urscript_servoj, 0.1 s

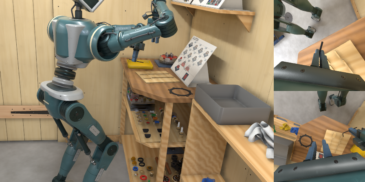R joints 129 56 -99 108 -61 105 54, 380 -253 1128, -1 1 -100, 1 100 1, 20. L joints 87 5 -80 77 -80 101 -4, 419 -51 962, -26 -4 -97, 95 19 -26, 4. Torso joints 353. Base. Camera -779 -1280 1388, 67 66 -35, 72 -69 7
servoj([2.2558, 0.9809, -1.7270, 1.8816, -1.0648, 1.8409, 0.9487]) # right
rq_move(209) # right
servoj([1.5206, 0.0793, -1.3885, 1.3432, -1.3955, 1.7650, -0.0711]) # left
rq_move(245) # left
set_torso([0.353])
set_base([0.000, 0.000, 0.0000])

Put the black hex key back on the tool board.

servoj([2.2629, 0.9789, -1.7266, 1.8722, -1.0663, 1.8556, 0.9398]) # right
servoj([1.5468, -0.0095, -1.5005, 1.2491, -1.5340, 1.6752, -0.5190]) # left
rq_move(255) # left
set_torso([0.350])
set_base([0.000, 0.000, 0.0001])
